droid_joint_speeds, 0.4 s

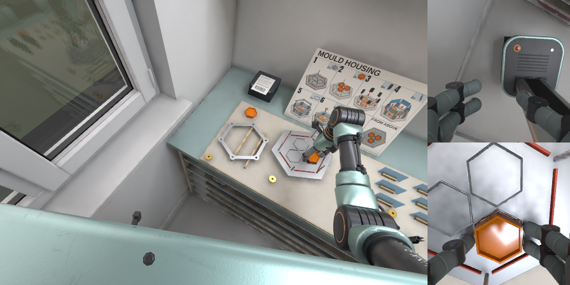R joints 24 11 69 10 -94 54, 543 -321 47, 0 0 -100, 53 -85 0, 53, tips 0 -36 145, 12 35 146, -12 35 146. L joints -55 1 136 0 -81 91, 131 240 43, 0 0 -100, 0 -100 0, 38, tips 0 28 146, 12 -27 147, -12 -27 147. Torso joints 866. Base. Camera 119 10 762, 51 8 -86, 15 -99 0

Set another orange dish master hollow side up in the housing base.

[0.00, 0.00, 0.03, 0.00, -0.03, 0.00, 0.52, 0.000, -0.003, 0.000, 0.000, 0.000, 0.000, 0.000, 0.000, 0.000, 0.00, 0.00, 0.00, 0.00, 0.00, 0.00, 0.70, 0.000, 0.000, 0.000, 0.000, 0.000, 0.000, 0.000, 0.000, 0.000, 0.000, 0.000, 0.000, 0.000]
